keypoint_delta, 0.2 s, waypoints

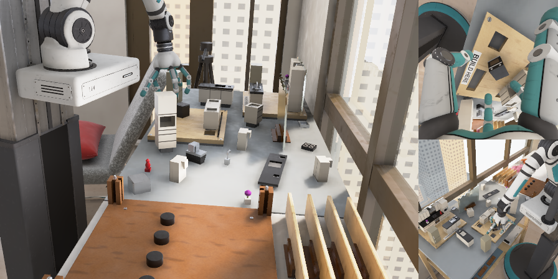R -127 421 1506, 15 98 -12, 83 -19 -52, 97, tips 0 -56 146, 111 -36 131, 34 46 146, -33 46 146, -113 -36 129. Base. Camera 518, 1 37 93, 100 -4 0

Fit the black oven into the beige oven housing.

R495503519517501506493498488t500501500i503499497m499500500r500500500l499500500 B500500500
